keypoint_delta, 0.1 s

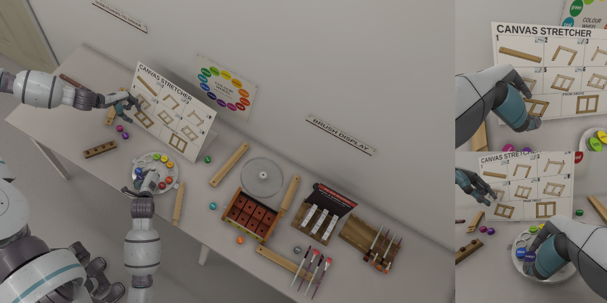R -232 1631 604, -47 78 40, 65 0 76, 14, tips 22 34 153, 23 83 155, 9 55 83. L -283 1550 892, 51 82 -26, -45 0 -89, 31, tips 21 -23 154, 22 -93 155, 9 -54 93. Base. Camera 1682, 9 90 42, 99 -10 0

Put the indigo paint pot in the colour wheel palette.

R500500500509500511491500489t501505499i501495499m500500500 L499500500503500505499500496t500500500i500500500m500500500 B500500500
